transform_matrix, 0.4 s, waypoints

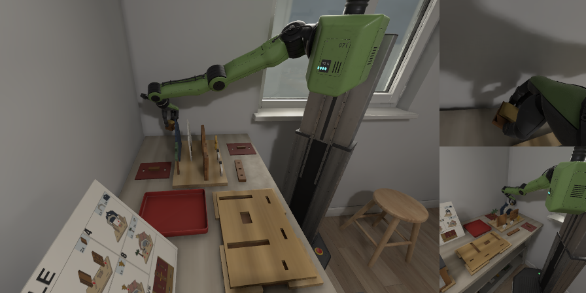R 364 -652 105, 1 -5 -100, -96 -29 0, 27, tips 15 25 124, 24 67 125, 6 67 125, -10 41 60. Base. Camera 896 224 536, -63 -59 -50, -70 72 4
matrix: 0.288 -0.957 0.013 0.364 -0.956 -0.289 -0.055 -0.652 0.056 0.003 -0.998 0.105; gripper: 0.027; thumb: 0.015 0.025 0.124; index: 0.024 0.067 0.125; middle: 0.006 0.067 0.125; ring: -0.010 0.041 0.060
base: 0.000 0.000 0.000

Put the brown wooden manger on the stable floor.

matrix: 0.607 -0.781 0.147 0.431 -0.766 -0.625 -0.153 -0.614 0.211 -0.020 -0.977 0.137; gripper: 0.012; thumb: 0.015 0.030 0.124; index: 0.024 0.064 0.125; middle: 0.006 0.065 0.124
